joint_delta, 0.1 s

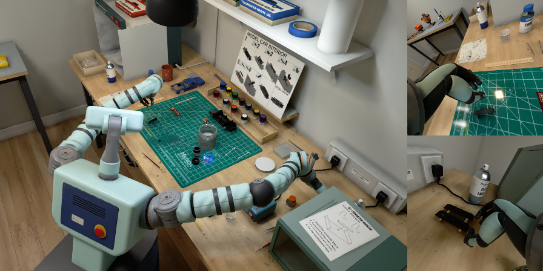R joints 111 89 -108 61 97 -91 165, 594 -693 819, 37 -27 -89, -59 -80 0, 15, tips 14 20 91, 14 59 91, 5 36 63. L joints 102 41 -46 60 104 -153 -171, 738 239 868, 29 -12 -95, 8 -99 15, 14, tips 13 -26 105, 21 -53 105, 5 -52 105. Torso joints 73. Base. Camera -416 -603 1889, 69 31 -66, 44 -90 3

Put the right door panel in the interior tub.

R480467507433507525460501t500500500i500500500m500500500 L500499500499499501499500t500500500i500500500m500500500 B500500500
